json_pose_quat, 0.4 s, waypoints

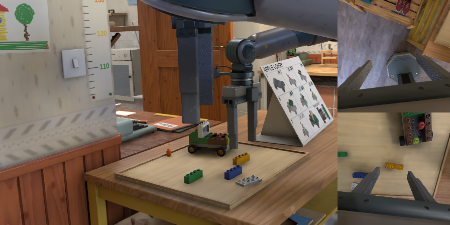R 489 -476 876, -1 0 -100, -53 -85 0, 80. L 515 87 1090, 0 0 -100, 0 -100 0, 128. Base. Camera 404 717 1212, 24 -95 -20, -97 -24 -5
{"right": {"position": [0.489, -0.476, 0.876], "rotation": [0.000, -0.962, 0.274, 0.004], "gripper": 0.080}, "left": {"position": [0.515, 0.087, 1.090], "rotation": [0.001, -1.000, 0.000, 0.001], "gripper": 0.128}, "base": [0.000, 0.000, 0.000]}

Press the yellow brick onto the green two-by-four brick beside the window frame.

{"right": {"position": [0.489, -0.476, 0.871], "rotation": [0.001, -0.962, 0.273, 0.003]}, "left": {"rotation": [0.000, -1.000, -0.001, 0.000]}}
